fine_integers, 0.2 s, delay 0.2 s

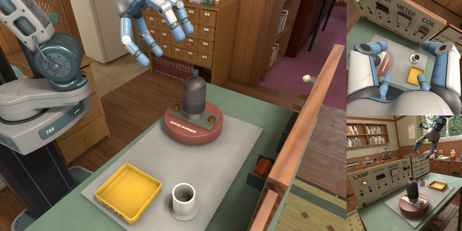R 514 150 389, 63 -3 -78, -39 -88 -28, 116, tips 0 -67 157, 68 0 157, 0 68 157, -68 0 157. Camera 767 -296 584, -37 69 -63, 89 46 -3
51447,14978,38913,-27461,7141,-9751,11638,0,-6703,15726,6840,0,15745,0,6835,15746,-6834,0,15747

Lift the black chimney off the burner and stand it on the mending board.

51745,23826,33514,-27521,4045,-7301,11137,0,-6576,15740,6522,0,15749,0,6519,15750,-6540,0,15750
